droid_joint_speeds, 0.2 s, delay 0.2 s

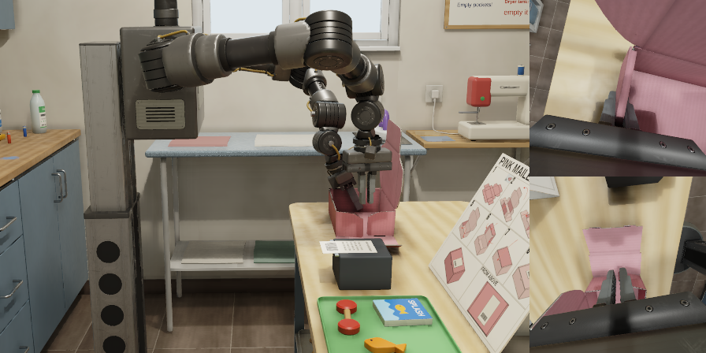R joints 102 26 -121 97 -63 7 63, 541 -223 965, 1 1 -100, -99 -12 -1, 9. L joints 85 8 -119 91 -55 -32 -12, 578 73 865, 45 -3 -89, -5 -100 0, 9. Torso joints 806. Base. Camera 229 -1747 1385, 4 97 -23, 100 -4 -1

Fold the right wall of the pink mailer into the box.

[-0.12, 0.17, -0.21, -0.15, 0.40, 0.01, -1.78, 1.00, 0.01, 0.10, -0.02, 0.13, -0.05, -0.06, 0.07, 1.00, 0.000, 0.000, 0.000, 0.00]
